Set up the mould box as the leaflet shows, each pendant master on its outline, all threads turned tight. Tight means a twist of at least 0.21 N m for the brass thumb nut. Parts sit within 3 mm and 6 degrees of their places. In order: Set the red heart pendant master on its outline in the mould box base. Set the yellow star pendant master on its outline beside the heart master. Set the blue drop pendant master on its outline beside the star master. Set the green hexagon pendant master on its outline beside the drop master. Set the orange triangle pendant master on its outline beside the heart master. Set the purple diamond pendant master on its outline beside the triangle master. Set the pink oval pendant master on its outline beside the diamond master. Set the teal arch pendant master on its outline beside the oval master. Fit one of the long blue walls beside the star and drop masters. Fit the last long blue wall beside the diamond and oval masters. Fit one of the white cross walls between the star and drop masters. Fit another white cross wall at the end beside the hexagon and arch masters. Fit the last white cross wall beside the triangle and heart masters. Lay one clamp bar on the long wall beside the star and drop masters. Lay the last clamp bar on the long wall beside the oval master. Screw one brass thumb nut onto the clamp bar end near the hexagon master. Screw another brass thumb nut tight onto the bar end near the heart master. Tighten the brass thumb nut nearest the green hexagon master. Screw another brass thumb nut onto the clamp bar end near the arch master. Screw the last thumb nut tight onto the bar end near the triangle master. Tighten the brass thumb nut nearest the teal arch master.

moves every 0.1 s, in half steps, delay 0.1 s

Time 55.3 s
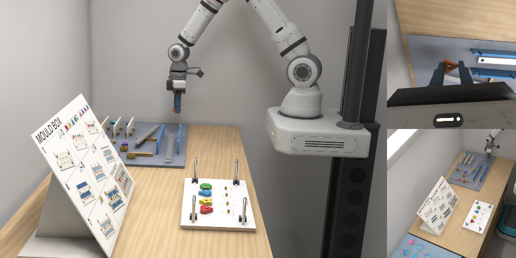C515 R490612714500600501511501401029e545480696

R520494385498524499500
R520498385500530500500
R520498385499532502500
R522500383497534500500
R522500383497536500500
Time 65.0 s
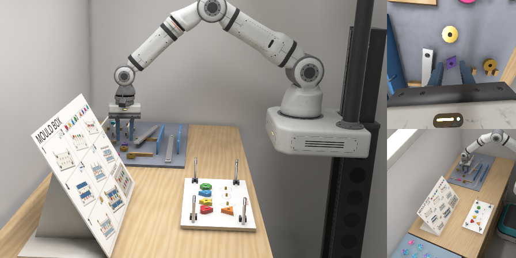C515 R444630666500600500401500487034e515510671

R498520499
R501510498
hold
hold
R500500500500500500466
hold
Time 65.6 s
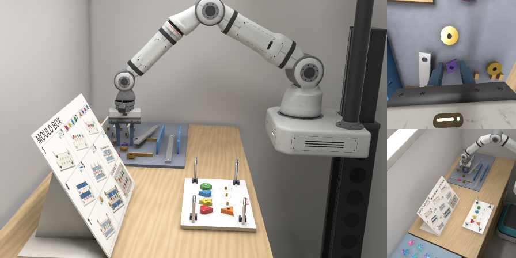C515 R444633666500600500401500489034e513512671

hold
hold
hold
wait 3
R502484501
R501464498
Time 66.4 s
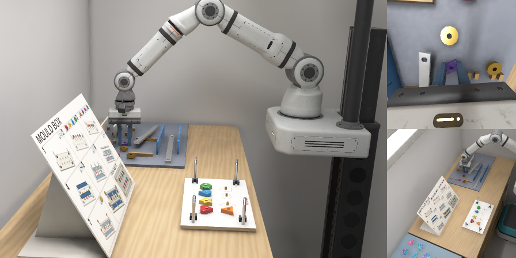C515 R444633666500600500401500489021e513512671

R505436494500498500500
R515422481500496500500
R530422455500490500500
R546436430501482498500
R558456411501472498500
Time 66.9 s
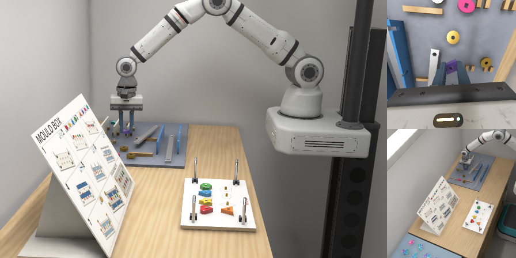C515 R448617660500600500401500484021e522500668

R563472405500464500500
R564486403500456500500
R565492401498450499500
R565498401498446499500
R565498401498446499500
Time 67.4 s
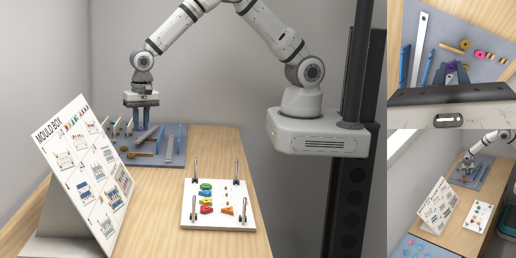C515 R464612637500600501413501451021e532491656

R565498401500446500500
R565500401500448500500
R565500401500448500500
R565500401498448499500
R565500401498446499500
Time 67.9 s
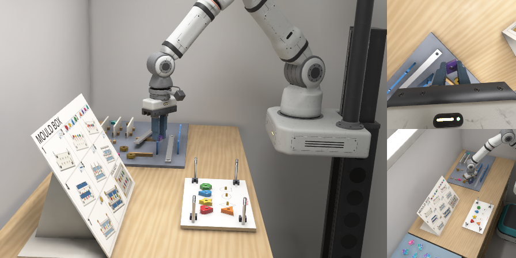C515 R478612615500600501440501420021e539489646

R565500401500446500500
R565500401500448500500
R565500401500448500500
R564500403498448499500
R564498400498446499500
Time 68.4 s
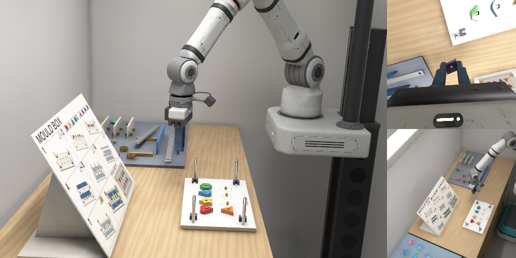C515 R495612591500600501482501402021e548489634

R565500401500448500500
R565500401500448500500
R564504403500448500500
R563510402498450499500
R563522405498458499500
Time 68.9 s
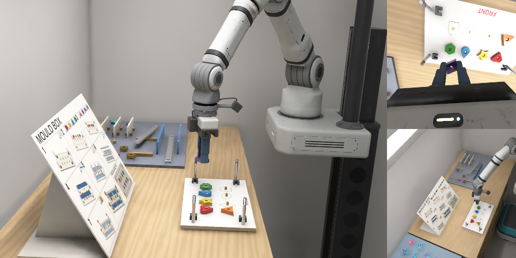C515 R511612566500600501528501404021e556492621

R561534408498466499500
R552554422500476500500
R539568439500484500500
R522566464
R508548486
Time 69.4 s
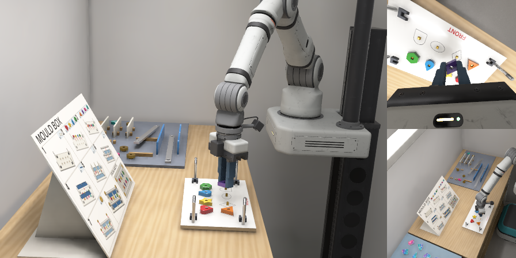C515 R526624545500600501554501416021e561506605

R501524498
hold
hold
R500500500
hold
R500502500
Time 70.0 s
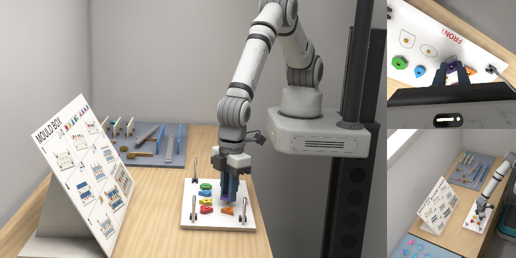C515 R526629544500600501553501415021e560507604

R500502500500498500500
R500506503
R499506502500498500500
R500508500
R500508500
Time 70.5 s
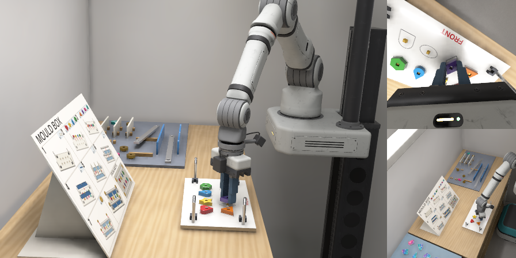C515 R526631544500600501555501416021e560508604

R502510501
R500512500
R500510500
R500506500
hold
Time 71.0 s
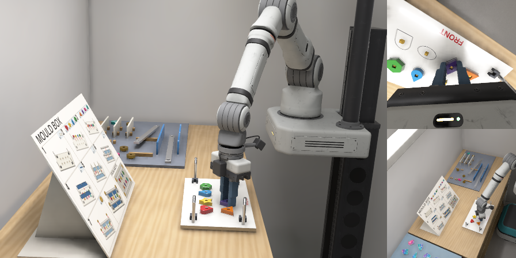C515 R527633544500600501555501416021e559509603

hold
R500502500500500500510
R500502500500500500509
hold
R500498500
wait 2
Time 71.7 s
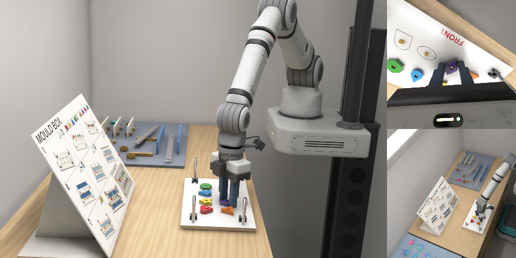C515 R526633544500600501554500416030e559510603

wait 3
R500484500
R498468503
R483450519
R465448539500504500505
R440462562500508500500
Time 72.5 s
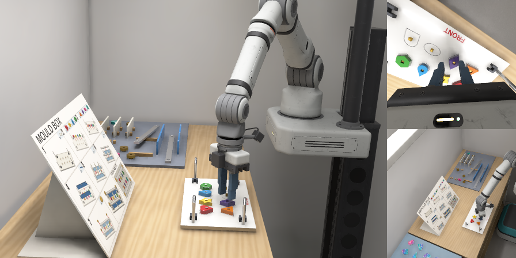C515 R523625547500600500554500416030e559504607

R426484580500512500500
R419498586500518500500
R417500588500524500500
R419500589502526501500
R419500589502526501500
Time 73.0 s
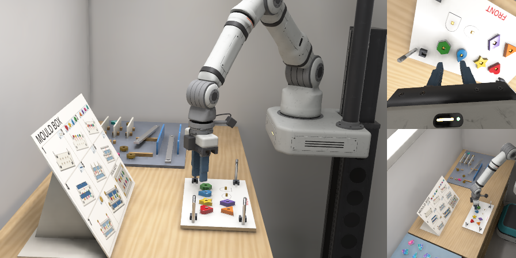C515 R506623566500600500541500409035e551500616

R420498588500526500500
R419498586500528500500
R419498586500528500500
R417500588502528501500
R419500589502526501500
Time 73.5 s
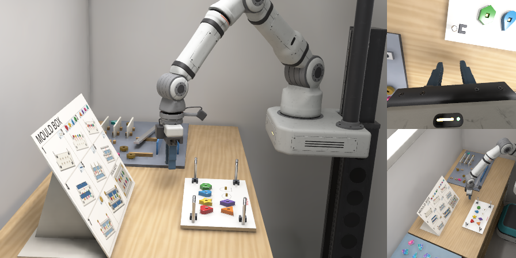C515 R485623587500600500519500402035e540499628

R419500589500526500500
R419500586500526500500
R419502586500528500500
R419500586502528501500
R417500588502526501500
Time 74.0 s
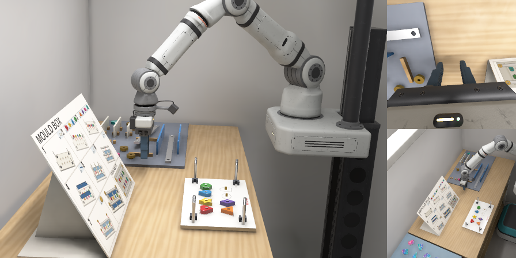C515 R465623609501600500496500400035e529503640

R419500589502524501500
R419500586500522500500
R423506584500516500500
R428514578500512500500
R450524555
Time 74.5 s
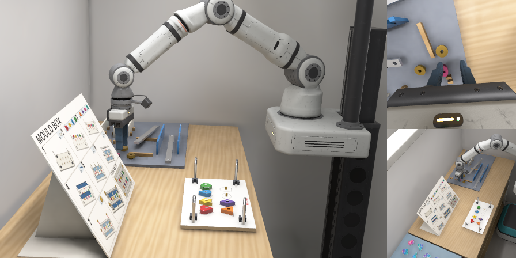C515 R444624630501600500478500402035e518511651

R472528529
R491520508
R499508502
hold
hold
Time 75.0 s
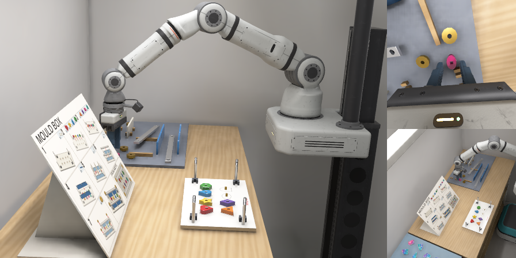C515 R439628636501600500476501403035e514517655

hold
hold
R500512500500502500500
R500524500500504500500
R500528500
R500520500
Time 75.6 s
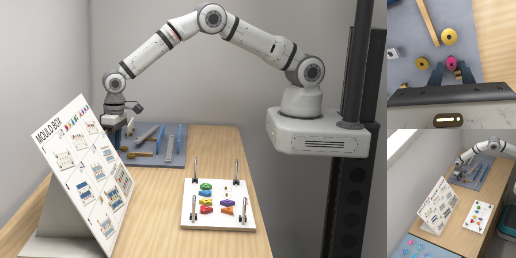C515 R439631635501600500475501403035e513519655

hold
hold
hold
R500500500500500500465
hold
hold
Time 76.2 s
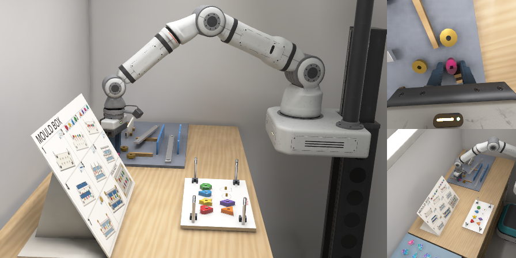C515 R439633635501600500474501403035e512520655

hold
hold
hold
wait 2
R500484500
R501466498
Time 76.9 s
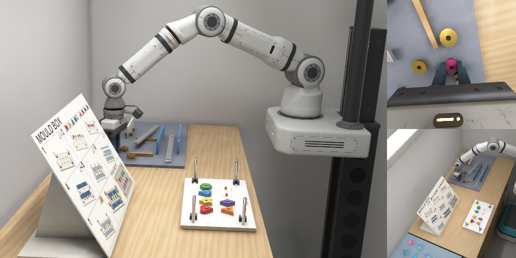C515 R439633635501600500474501403022e513520655

R506438495
R518422486500496500500
R537420465500484500500
R559432447500474500500
R575452432500460500500
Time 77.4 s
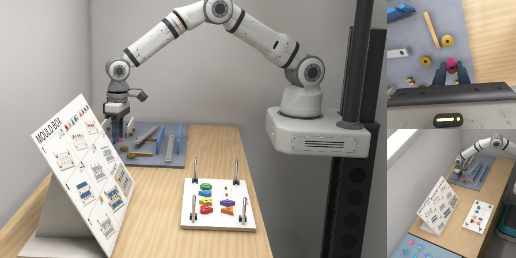C515 R444617631500600500481500402022e518510654

R584466426500450500500
R587482423500444500500
R585490422501442498500
R585496422501442498500
R587498423498440499500
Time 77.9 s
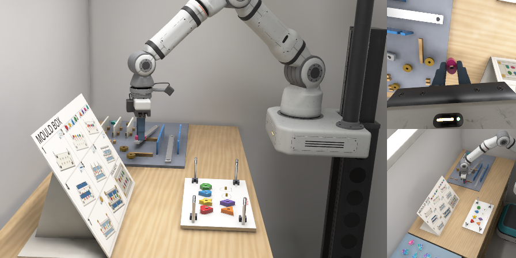C515 R467611611500600501530501405022e533496644

R588500421498440499500
R588500421500440500500
R586500420500442500500
R587498423500442500500
R587498423498442499500
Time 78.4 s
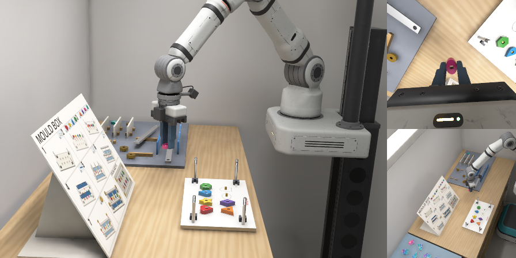C515 R486611593500600501569501428022e542491636

R587500423498440499500
R585500422500440500500
R585500422500442500500
R586500420500446500500
R587504423500450497500
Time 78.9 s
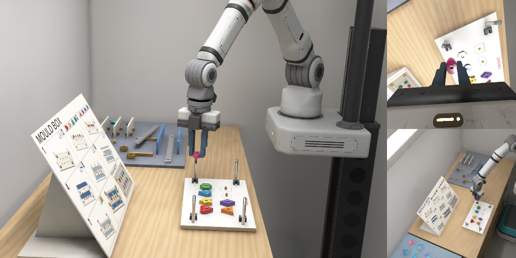C515 R510611572499600501597501476022e556489625

R584514423500460497500
R576530430500472500500
R553560450500484500500
R529584475
R508580493
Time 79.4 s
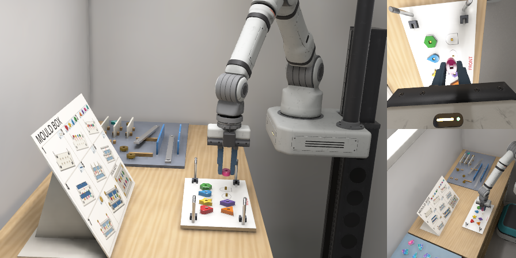C515 R527622558500600501600500498022e561496613

R501554498
R500524500
hold
hold
hold
hold
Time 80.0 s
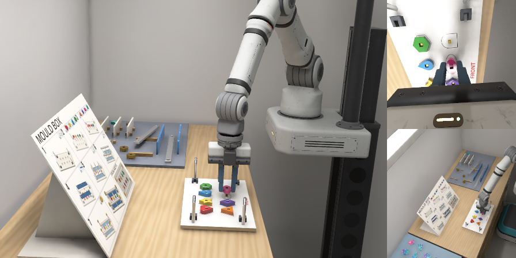C515 R527629558500600501600500498022e559500610

R502502501
R502506501500502500500
R500508500
R499508502
R499508502
R500508500
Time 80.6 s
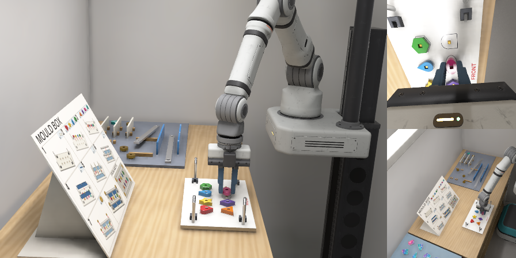C515 R527631558500600501600500497022e559501610

R500510500
R500512500
hold
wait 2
R500502500500500500510
R500502500500500500509
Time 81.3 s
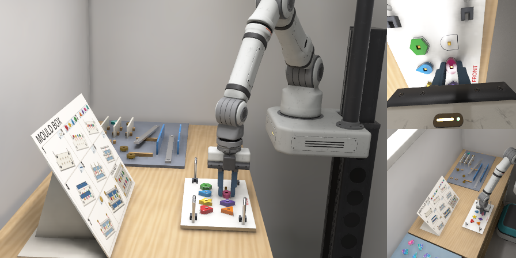C515 R527633558500600501600500497022e558502609

hold
hold
hold
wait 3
R500482500
R499464502
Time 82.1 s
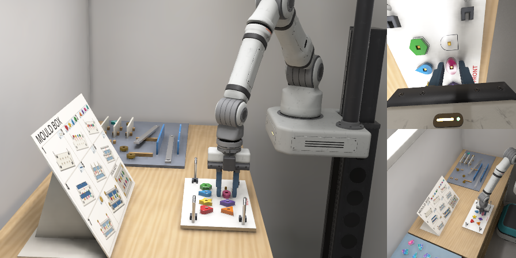C515 R527633558500600501600500497031e558502609

R494436511
R489422524500500500507
R474420551500502500500
R460436578500504500500
R449456597500506500500
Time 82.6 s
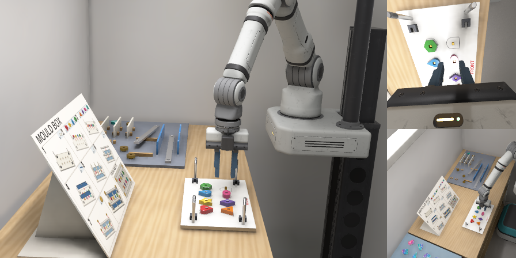C515 R523617565500600500600500496038e560490620

R444472603500510500500
R444486606500514500500
R444494606502516501500
R443498607502520501500
R441500606503522500500
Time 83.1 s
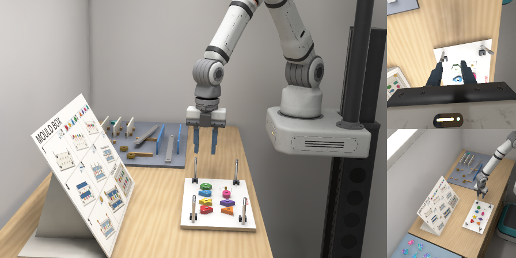C515 R510611588500600500599500487038e555484633

R442500605500524500500
R444500606500524500500
R444500606500524500500
R443498607502524501500
R443500607502522501500
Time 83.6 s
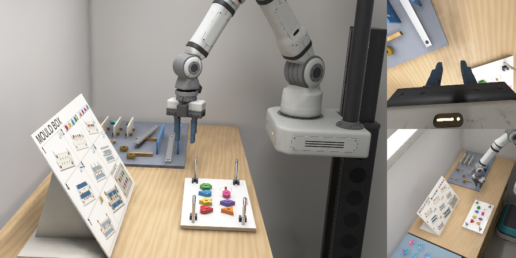C515 R496611614500600500595499468038e548482646

R444500606502522501500
R444500606501524498500
R442500605501524498500
R441500606502524501500
R444500606502524501500
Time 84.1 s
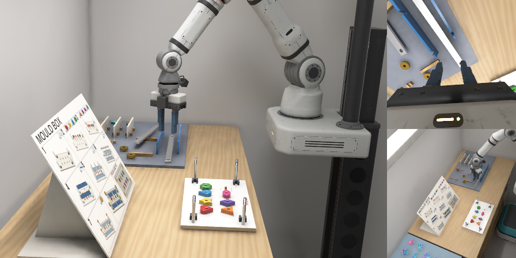C515 R481611640501600500586499449038e541483659

R444498606502524501500
R444500606500524500500
R441500606500524500500
R443500607502524501500
R444500606502522501500
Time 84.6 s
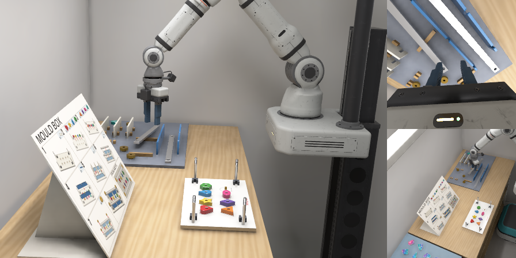C515 R467611666501600500574499432038e533487672

R444500606502522501500
R442498605500524500500
R442500605500524500500
R444500606502524501500
R443500607502524501500
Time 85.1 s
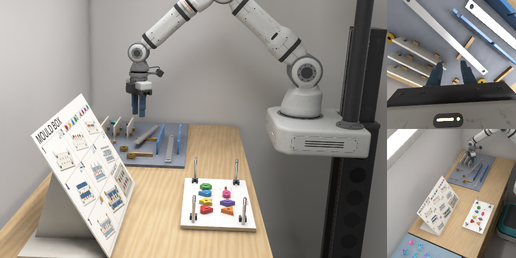C515 R451612695501600500557499418038e524498688

R443498607502522501500
R442500605500520500500
R444500606500516500500
R444502606502512501500
R444510606502510501500
